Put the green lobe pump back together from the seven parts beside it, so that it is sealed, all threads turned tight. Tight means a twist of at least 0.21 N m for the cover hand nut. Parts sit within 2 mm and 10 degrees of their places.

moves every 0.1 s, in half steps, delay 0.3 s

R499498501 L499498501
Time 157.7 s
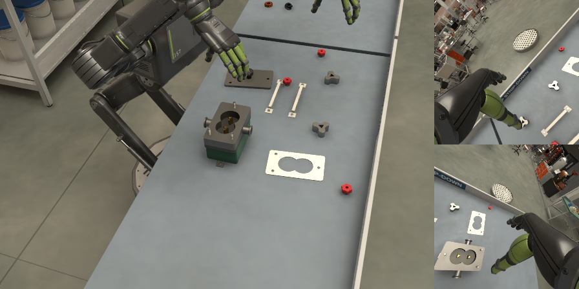C545 R490679503500600501580500440096t515488623i521606624m504606625r487607622l472604602e408669494 L570685562499600499420500559096t515512623i521394624m504394625r487393622l472396602e547675643

hold
Li501500500r500511501l500502501
Li502500500m501500500r500542494l502524507
Li502500500m502500500r502564467l506554496
Lr503552448l507562468
Lr502523455l504538454
Lr501503475l502512463
Ll500499483
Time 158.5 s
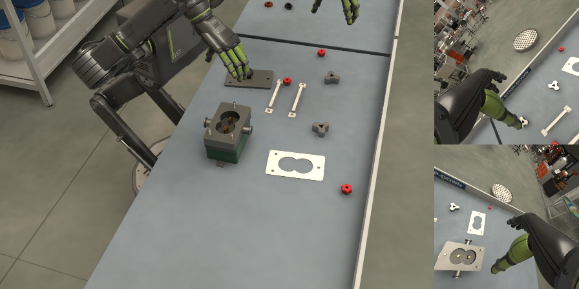C545 R490679503500600501580501440096t515488623i521606624m504606625r487607622l472604602e408669494 L570685562499600499420500559096t515512623i523395624m505394625r488449604l476436606e547675643

Lt500499500i501501500m500501500r500500496
R490498499 L501508507t500488501i501515501m500512500
R476498490 L504524513
R457498480 L507546521500498500500t500486501i500513500m500512500l501500499
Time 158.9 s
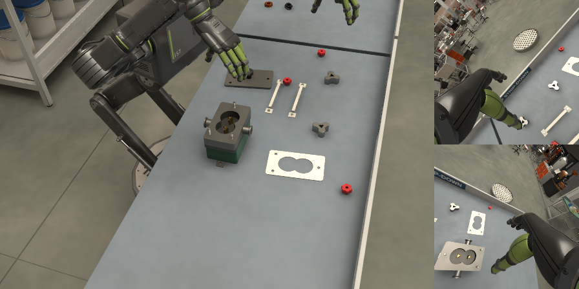C545 R490679503500600501580501440096t515488623i521606624m504606625r487607622l472604602e408669494 L570685562499600499420500559096t515512623i523395624m506394625r490460567l478461561e547675643

R439498471 L511566531500496500500t500488500i500510500m500512500
R426498464 L516580535500496500500t500494500i500505500m500511500
R419498459 L517588537500496500500t500494500i500505500m500505500
R419498459 L517592540500494500500t500498500i500501500e510546552
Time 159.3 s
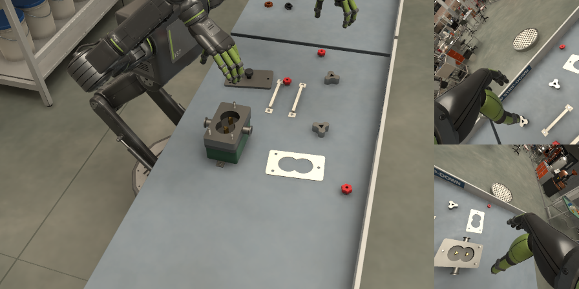C545 R484679500500600501580500440096t515488623i521606624m504606625r487607622l472604602e401673493 L571693565499600499419500559075t515498624i524411625m506407625r490460566l479461560e550681649

R425498462 L516590538500494500500t500490500i499505500m500503500r500500499l500500499e506544554
R438496469 L517590540500496500500t500499500i500501500m500501500r500500501l500501500e503544551
R455496478 L519590538500496500500t500491500i500505500m500506499r500500499l500500499
R474498489 L519592538500496500500t500503500i500498500m501500500r500500501l500500501
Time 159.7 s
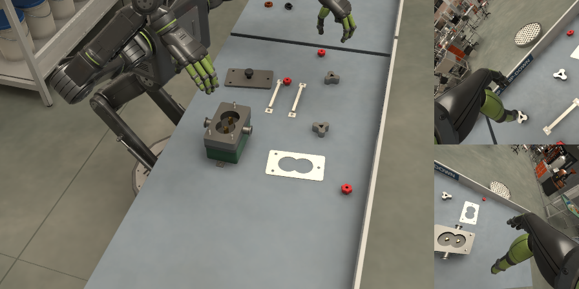C545 R467679490501600501580500441096t515488623i521606624m504606625r487607622l472604602e388681492 L575712573500600500417500555061t515491624i524416625m506415625r490460566l479461560e553692660

R490498499 L519590538500496500500
L517588537500496500500i500497500
R500498503 L516584535500496500500t500502500m500499500
L511568531500496500500
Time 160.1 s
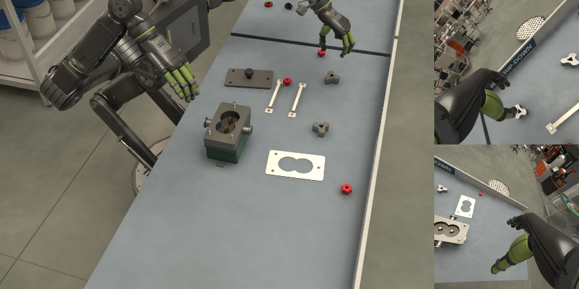C545 R458679486500600501580500441096t515488623i521606624m504606625r487607622l472604602e384684492 L579733581500600500415500553053t515486625i524419625m506418625r490460566l479461559e552702670

L509550523500496500500
L504528513
Le500498506
hold
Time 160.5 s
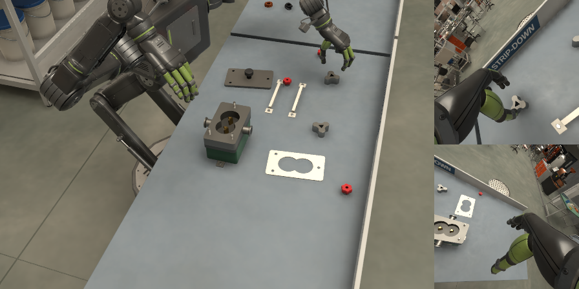C545 R458679486500600501580500441096t515488623i521606624m504606625r487607622l472604602e384684492 L582750588500600500413500550058t515490624i524417625m507417625r490460566l478461560e551708677

hold
hold
hold
hold
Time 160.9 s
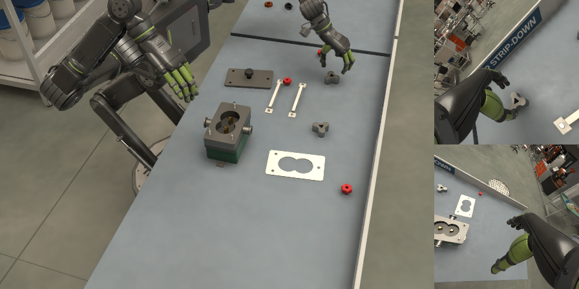C545 R458679486500600501580500441096t515488623i521606624m504606625r487607622l472604602e384684492 L583752589500600500413500550058t515490624i524417625m507416625r490460566l478461560e551708677

R497496503 L499496501
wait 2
L499500501
L501510501
L501524501500498500500
L501532501
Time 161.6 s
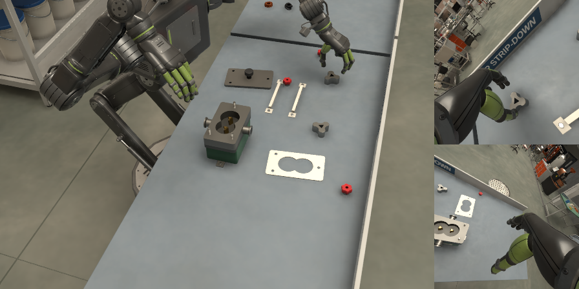C545 R458679486500600501580500441096t515488623i521606624m504606625r487607622l472604602e384684492 L583752589500600500413500550058t515490624i524417625m507416625r490460566l478461560e551708677

L501534501
L501530501
L500524500
L499512501
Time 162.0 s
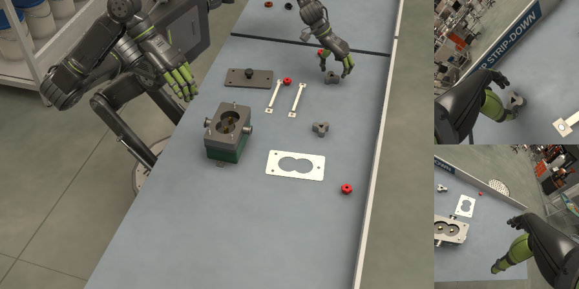C545 R458679486500600501580500441096t515488623i521606624m504606625r487607622l472604602e384684492 L583759589500600500413500549058t515490624i524417625m507416625r490460566l478461560e551711677

L499504501
hold
hold
Lt500495500i500505500m500505500
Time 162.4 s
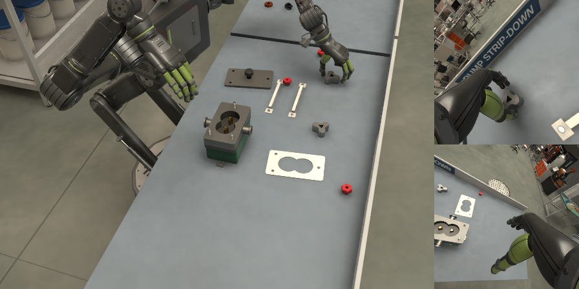C545 R458679486500600501580500441096t515488623i521606624m504606625r487607622l472604602e384684492 L583762589500600500413500549058t515490624i524417625m507416625r490460566l478461560e551712677

hold
Lt500495500i500505500m500505500
Lt500496500i500505500m500505500
Lt500496500i500505500m500505500
Lt500496500i500505500m500505500
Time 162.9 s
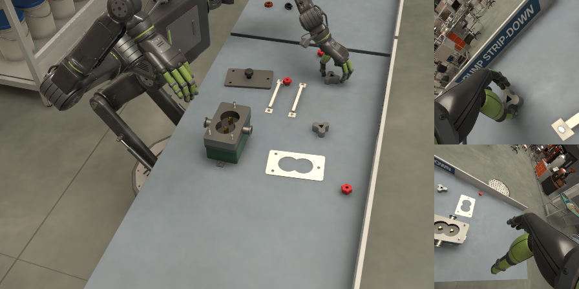C545 R458679486500600501580500441096t515488623i521606624m504606625r487607622l472604602e384684492 L583762589500600500413500549050t515486625i524421625m507421625r490460566l478461560e551712677

Lt500496500i500505500m500505500
Lt500496500i500505500m500505500
Lt500496500i500505500m499500500
Lt500495499i500502499m500502499r500500499l500500499
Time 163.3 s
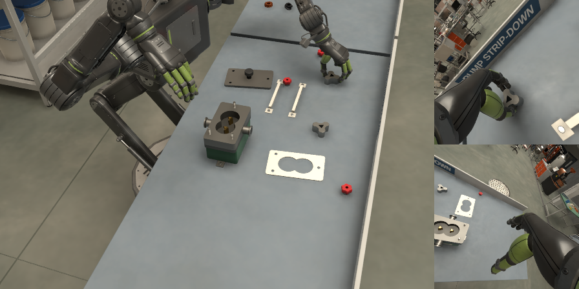C545 R458679486500600501580500441096t515488623i521606624m504606625r487607622l472604602e384684492 L583762589500600500413500549040t515482625i524427625m507426625r490460566l478461560e551712677

Lt501487497i499505499m500506498r500500497l501500497
Lt501484496i499506498m500508497
Lr500500497l501499497
Li499508498m500509498r500500497l501500497
L499494501
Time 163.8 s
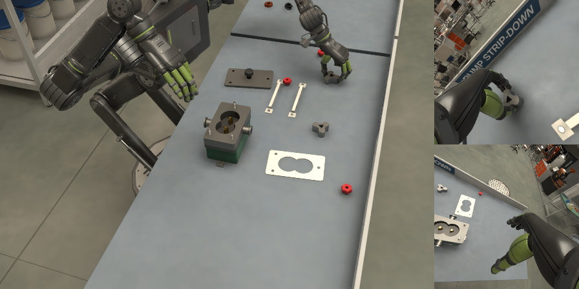C545 R458679486500600501580500441096t515488623i521606624m504606625r487607622l472604602e384684492 L583762589500600500413500549036t515479624i524429625m506428625r490460565l479461558e551712677

L497484500r500500497l500500498
L493470499499498501500
L479454493t501484497r500499497l500500498
L462444487500496500500t501483496i499508498m500509497l500499498e507476484
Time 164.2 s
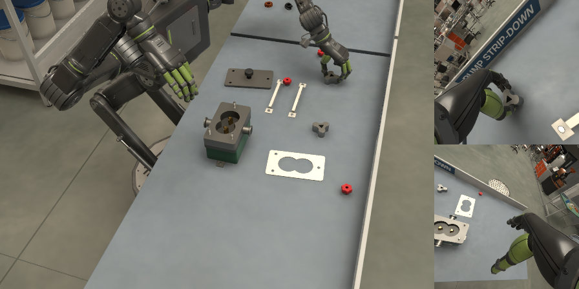C545 R458679486500600501580500441096t515488623i521606624m504606625r487607622l472604602e384684492 L583762589500600500413500549035t515479624i524429625m506428625r490460561l479461555e551712677

L443440478501494499500t501481496i499509499m500510497r500499497l500499498e508470475
L425444471501494499500t501478495i499510498m500511496
L415454466500492500500r500499498l500499499
L414464465500492500500l500499499
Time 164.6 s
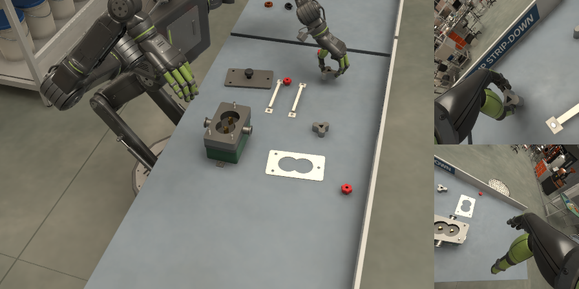C545 R458679486500600501580500441096t515488623i521606624m504606625r487607622l472604602e384684492 L577753587500600500411500546035t515479624i524430625m506428625r490459558l479460553e552707674

L414468465500494500500r499499499
L414468465500494500500
L412470466500492500500e502470418
L412470466501492501500e497454418
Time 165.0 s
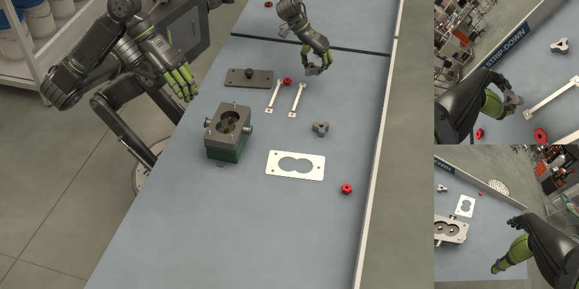C545 R458679486500600501580500441096t515488623i521606624m504606625r487607622l472604602e384684492 L559744579500600500409500542034t515479624i524430625m507428625r490458556l478459551e554703662

L412470466501494501500e485430418
L414470465500494500500e474412421
R499496504 L415470466500492500500e461404422
L415470466500492500500e449400427
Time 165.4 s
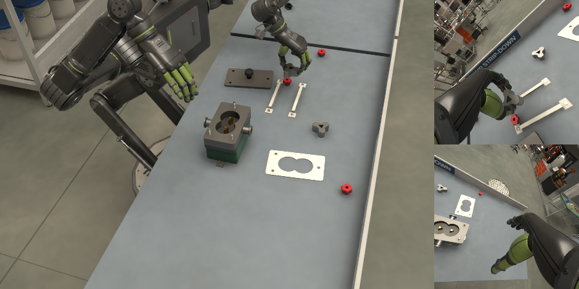C545 R458679486500600501580500441096t515488623i521606624m504606625r487607622l472604602e384684492 L539738571500600500407500537034t515479624i524430625m507428625r490458556l478459551e553693644

L418470469500492500500e443416430
L423472472500494500500e445436437
L440478478500496500500e450448454
L460484486e465466470
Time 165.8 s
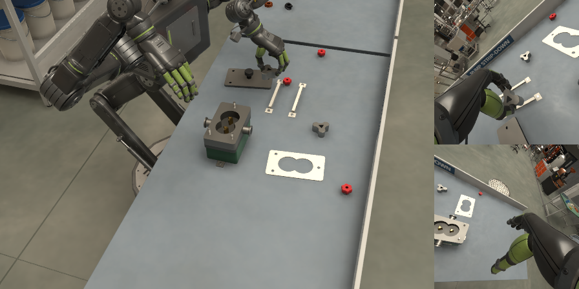C545 R458679486500600501580500441096t515488623i521606624m504606625r487607622l472604602e384684492 L520732562500600500405500532034t515479624i524430625m507428625r490458556l478459551e543673628

L482490496499498501500
hold
L501498501
hold
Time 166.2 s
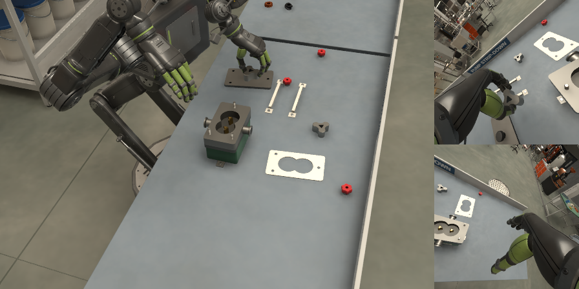C545 R458679486500600501580500441096t515488623i521606624m504606625r487607622l472604602e384683492 L508728558500600500404500529034t515479624i524430625m507428625r490458556l478459551e535665620

hold
hold
L499496504
hold
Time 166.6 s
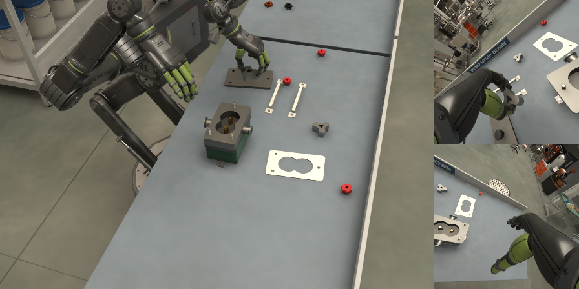C545 R458679486500600501580500441096t515488623i521606624m504606625r487607622l472604602e384683492 L508728558500600500404500529034t515479624i524430625m507428625r490458556l478459551e535666620

hold
hold
B500498502
B500492507
B500483514
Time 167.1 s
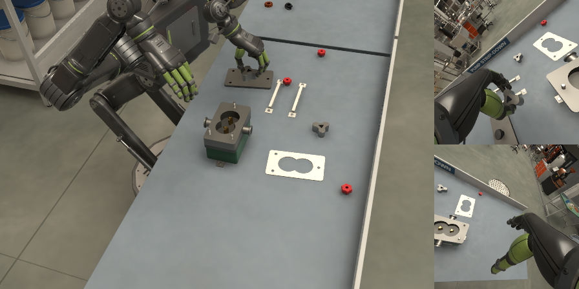C545 R458679486500600501580500441096t515488623i521606624m504606625r487607622l472604602e384684492 L508728558500600500404500529034t515479624i524430625m507428625r490458556l478459551e535666620

B500474521
B499465527
B499458533
B500452538
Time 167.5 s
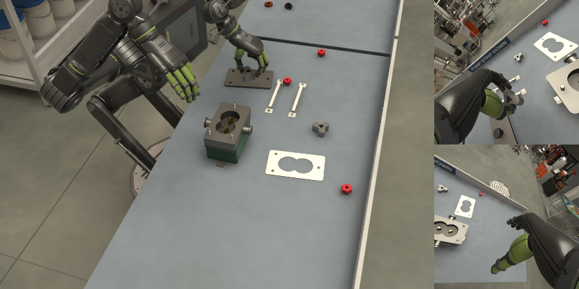C545 R459679482500600500583500444096t515488623i521606624m504606625r487607622l472604602e385684485 L507728556500600499403500525034t515479624i524430625m507428625r490458556l478459551e531666619

Lt502479494i498510497r500499500 B501448542
B501444545
B501442548
B501441548
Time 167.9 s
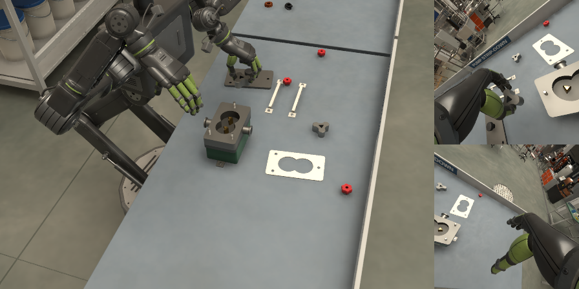C545 R461679469500600501589500453096t515488623i521606624m504606625r487607622l472604602e388684464 L500728547500600500401500514034t515479624i524430625m507428625r490458556l478459551e517666613

B501442547
L501498504 B501443545
B501447543
B500452539
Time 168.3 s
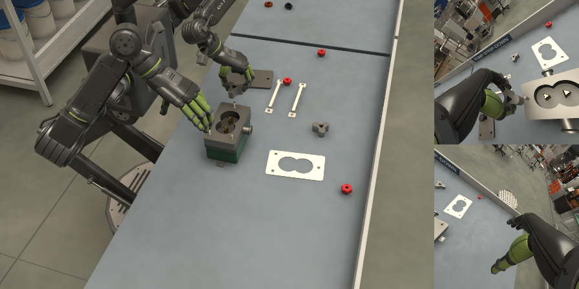C545 R468679452500600501594500467096t515488623i521606624m504606625r487607622l472604602e396684437 L495728536500600500400500499034t516479624i524430625m507429625r490457556l478459551e502666604

B500458534
B500465528
B500473522
B499482515
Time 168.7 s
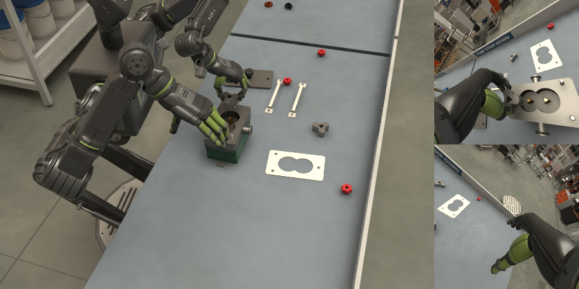C545 R475679440500600501598500479096t515488623i521606624m504606625r487607622l472604602e405683416 L492728526500600500401500487034t516479624i524430625m507429625r490457556l478459551e491666595

B500490508
hold
hold
hold
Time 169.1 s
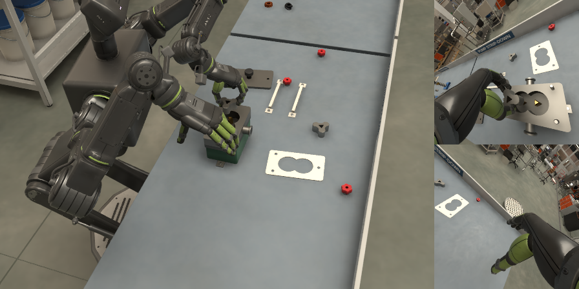C545 R478679435500600501599500484096t515488623i521606624m504606625r487607622l472604602e410683407 L491728522500600500402500482034t516479624i524430625m507429625r490457556l478459551e486666590

hold
hold
hold
hold
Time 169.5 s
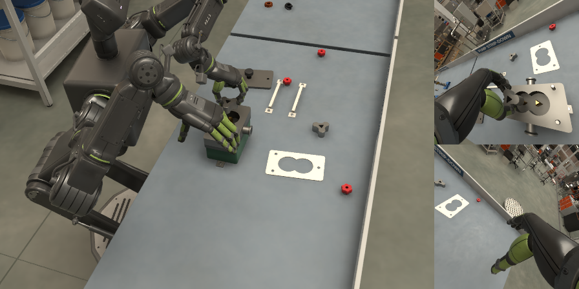C545 R478679436500600501599500484096t515488623i521606624m504606625r487607622l472604602e410683407 L491728522500600500402500482034t516479624i524430625m507429625r490457556l478459551e486666590

hold
L500508500500502500500
L501518499
L501524499503504500500
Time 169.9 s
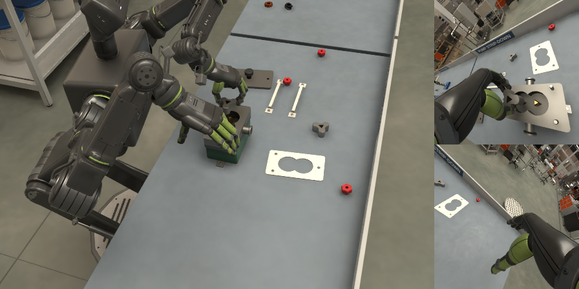C545 R478679435500600501599500484096t515488623i521606624m504606625r487607622l472604602e410684407 L491728522500600500402500482034t516479624i524430625m507429625r490457556l478459551e486666590

R499498501 L503524497
L501520499500502500500
L499516501
L499512504
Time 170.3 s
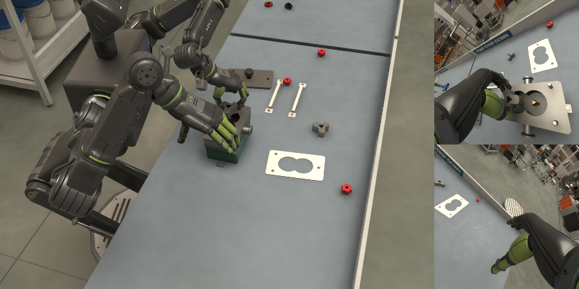C545 R478679435500600501599500484096t515488623i521606624m504606625r487607622l472604602e410684407 L491734521500600501401500484034t516479624i524430625m507429625r490457556l478459551e488668588

L500510503
L499510501
L499510501
L497506503
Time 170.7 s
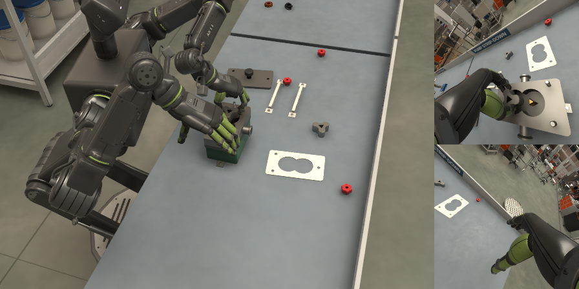C545 R478679435500600501599500484096t515488623i521606624m504606625r487607622l472604602e410684407 L492737521500600501401500485034t516479624i524430625m507429625r490457556l478459551e489670587

hold
hold
hold
L500498503t500489498i499505499m500506498
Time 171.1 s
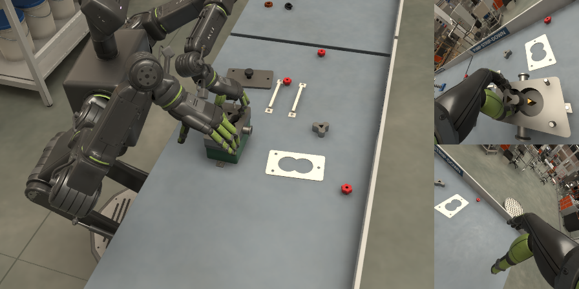C545 R478679435500600501599500484096t515488623i521606624m504606625r487607622l472604602e410684407 L491739521500600501401500485034t516479624i524430625m507429625r490457556l478459551e489671587

Lt501500500i500501500m500501500
L499496501t500502500i500498500m500498500
Lt500504500i500496500m500496500
L499496501t499509500i500489500m500489500r500501502l500501501
Li500489500r500502504l500501504
Lr500501503l500501503
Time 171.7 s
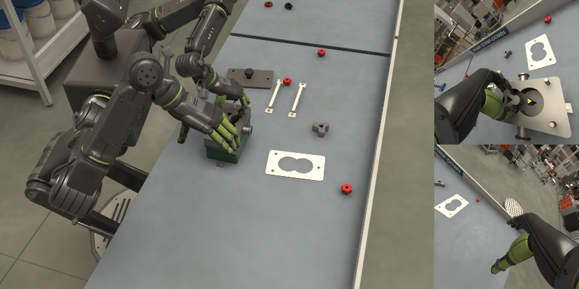C545 R478679435500600501599500484096t515488623i521606624m504606625r487607622l472604602e410684407 L492739521500600501401500485038t516481624i524429625m507427625r490457556l478459551e489671587

Lt500502500r500501506l501501505
Ll501500503
Lr500501505l500500503
Lr500500502l500500502
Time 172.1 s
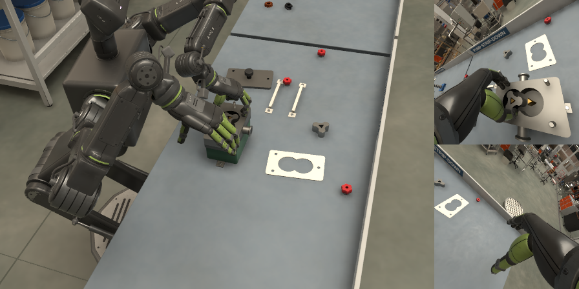C545 R478679435500600501599500484096t515488623i521606624m504606625r487607622l472604602e410684407 L492739521500600501401500485057t515490624i524418625m507417625r490459560l478460554e489671587

Lr500500502
hold
Ll501500501
L503490503
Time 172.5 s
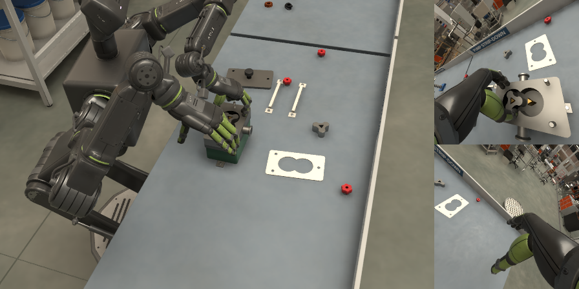C545 R478679435500600501599500484096t515488623i521606624m504606625r487607622l472604602e410684407 L492739521500600501401500485058t515490624i524417625m507417625r490460565l478460558e489671587

L508478503l501501501
L528476506500496500500
L559484508500492500500
L586492509500490500500e504508518
L600498512499488499500e506512514
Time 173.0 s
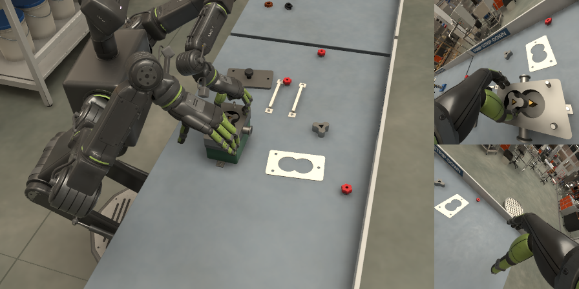C545 R478679435500600501599500484096t515488623i521606624m504606625r487607622l472604602e410684407 L493736521500600501401500484058t515490624i524417625m507417625r490460566l479461559e489670589

L605504511499486499500e510520507
L603516512499486499500e513528499
L602526511499486499500e514532491
L600530509499486499500e515534484
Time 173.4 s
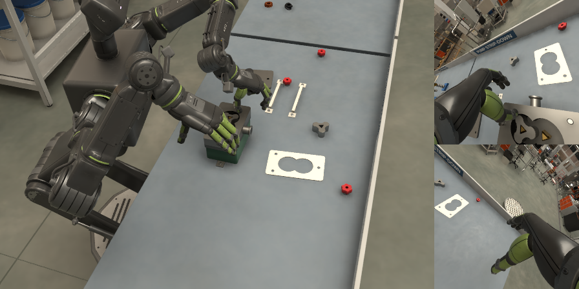C545 R478679435500600501599500484096t515488623i521606624m504606625r487607622l472604602e410684407 L513736523500600501403500476058t515490624i524417625m507417625r490460566l479461560e491674592

L599534511499486499500e515538479
L598536509499486499500e514540472
L596536508497486497500e513542465
L593534508499488496500e510544459
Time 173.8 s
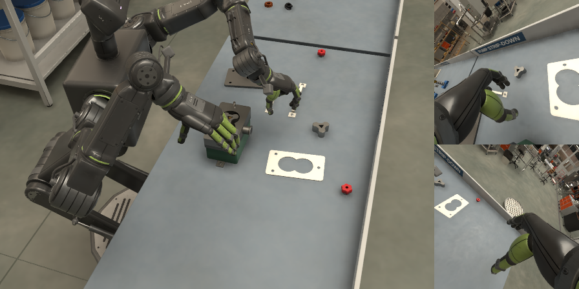C545 R478679435500600501599500484096t515488623i521606624m504606625r487607622l472604602e410683407 L536742525499600501406499465058t515490624i524417625m507417625r490460566l479461560e494681589

L579528508499490499500e507542459
L559520505499492499500e503532463
L534512503
L511504500500498497500
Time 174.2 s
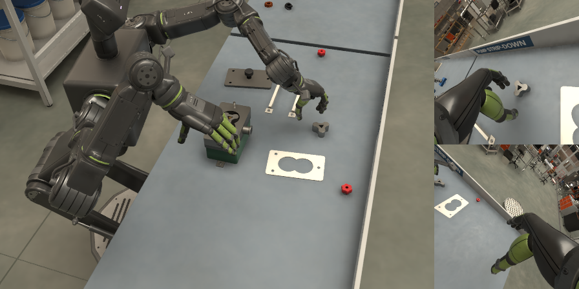C545 R478679435500600501599500483096t515488623i521606624m504606625r487607622l472604602e410684407 L557750527499600501410500456058t515490624i524417625m507417625r490460566l479461560e496690581

hold
hold
hold
L497510500
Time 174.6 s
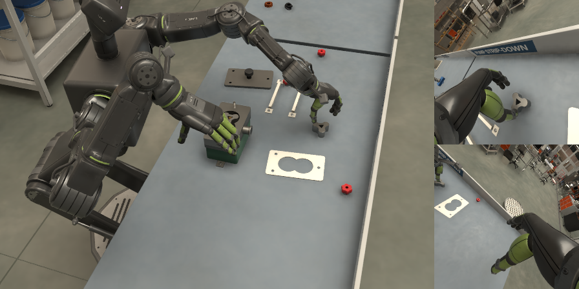C545 R478679435500600501599500484096t515488623i521606624m504606625r487607622l472604602e410684407 L564753527500600500412500453058t515490624i524417625m507417625r490460566l479461560e496693578

L497524497
L496532496
L496532499499500501500
L497528500
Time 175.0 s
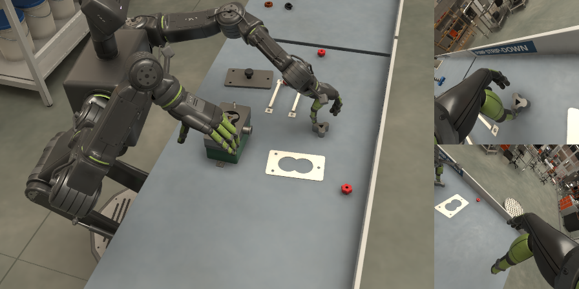C545 R478679435500600501599500484096t515488623i521606624m504606625r487607622l472604602e410684407 L563755527500600500412500453058t515490624i524417625m507417625r490460566l479461560e496694577

L500522503499500499500
L499512501
hold
hold
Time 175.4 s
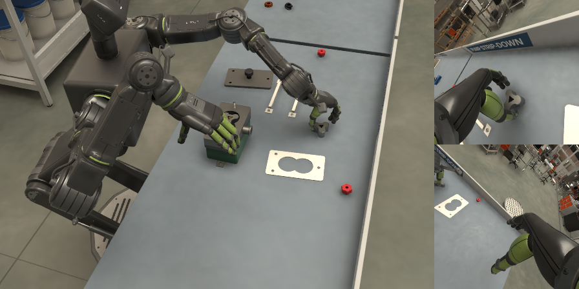C545 R478679435500600501599500484096t515488623i521606624m504606625r487607622l472604602e410684407 L563761526500600500412499453058t515490624i524417625m507417625r490460566l479461560e497698577

hold
Lt500495500i500505500m500505500
hold
Lt500495500i500505500m500505500
Lt500496500i500505500m500505500
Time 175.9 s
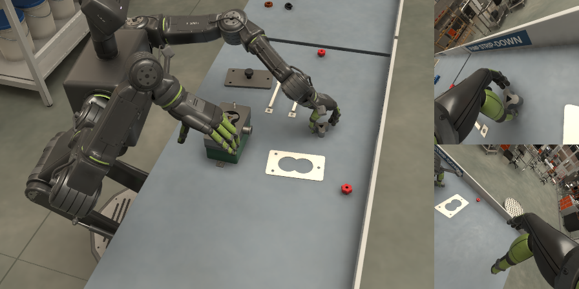C545 R478679435500600501599500484096t515488623i521606624m504606625r487607622l472604602e410684407 L563763526500600500412500453056t515489624i524418625m507418625r490460566l479461560e497698577

Lt500496500i500505500m500505500
Lt500496500m500505500
Lt500496500i500504500m500501500
Lt500496500i500504501m500499500
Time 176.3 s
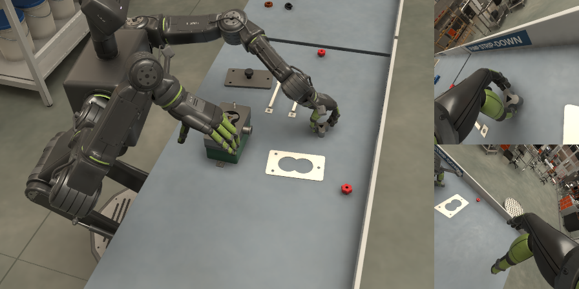C545 R478679435500600501599500484096t515488623i521606624m504606625r487607622l472604602e410684407 L563763526500600500412500453044t515483624i524425625m506424626r490460566l479461560e497698577

Lt500496500
Lt500499500i499500500m500502500
Lt500493499i499503499m500506499r500500499l500500499
Lt501486497i499507498m500509498r500500497l500500497
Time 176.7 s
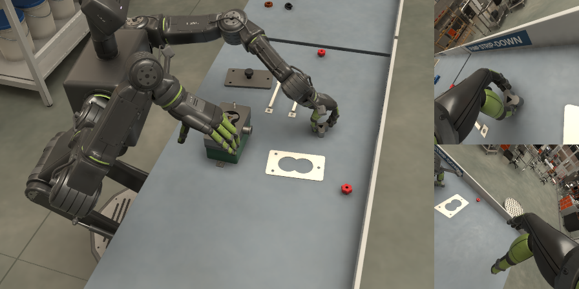C545 R478679435500600501599500484096t515488623i521606624m504606625r487607622l472604602e410684407 L563763526500600500412500453039t515480625i524429626m507425626r490460566l479461560e497698577

Lt501485496i499508498l501500497
Lt501486497r500500497
Lt501485497i499508499m499509498r500500497l501499497
hold
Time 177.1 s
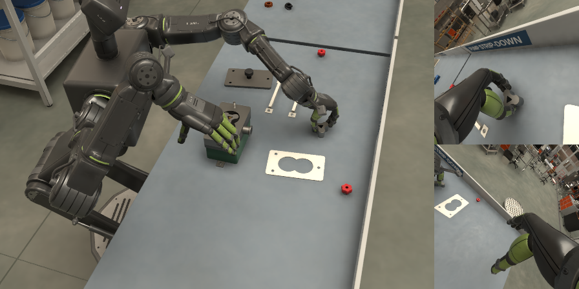C545 R478679435500600501599500484096t515488623i521606624m504606625r487607622l472604602e410684407 L563763526500600500412500453035t515478624i524430625m507427626r490460564l479461557e497698577

L497490503r500500497
L493476501i499507498m500508498r500499497l500500498
L479458499500504500500t501483496i499508498l500500498
L460442495500506500500t501481496m501509497r500499497l500500498e494456520
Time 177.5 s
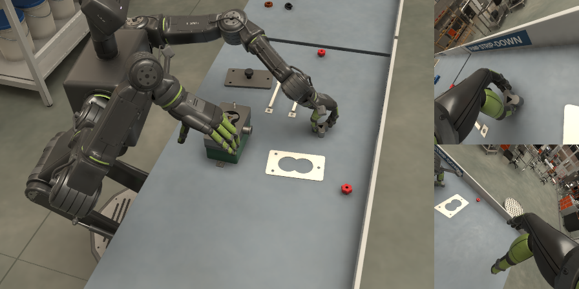C545 R478679435500600501599500484096t515488623i521606624m504606625r487607622l472604602e410684407 L563762526500600500412500453035t516479624i524430626m506428626r490460561l479460554e497698577

L439434490500508500500t501479495i499509498m500510497l500499498e493448521
L421438486500510500500t501478494i498510497m500511496r500499498e490448524
L409446483500512500500l500499499e489454523
L405452482501512501500r499499499l500499499e487458518
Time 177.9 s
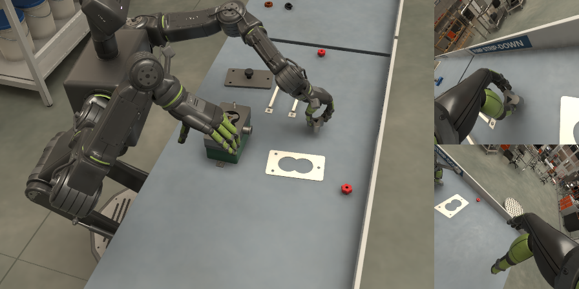C545 R478679435500600501599500484096t515488623i521606624m504606625r487607622l472604602e410684407 L555751525500600500410500457034t516478624i524431625m506427626r490459557l479460552e496690581

L402456482500510503500e487462510
L402458482499510501500e487464504
L401460481499510501500e486466497
L399464479501512501500e484468490
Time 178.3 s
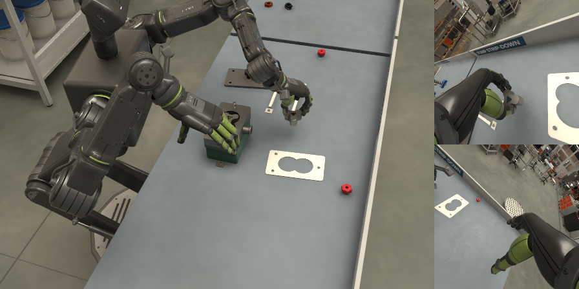C545 R478679435500600501599500484096t515488623i521606624m504606625r487607622l472604602e410684407 L535741520501600500406500465034t515478624i524431625m506428626r490458556l478458551e493680586

L398474478501512501500e486472483
L397482479501510501500e487476479
L398490481500510503500e487480473
L401498481499510501500e487484468
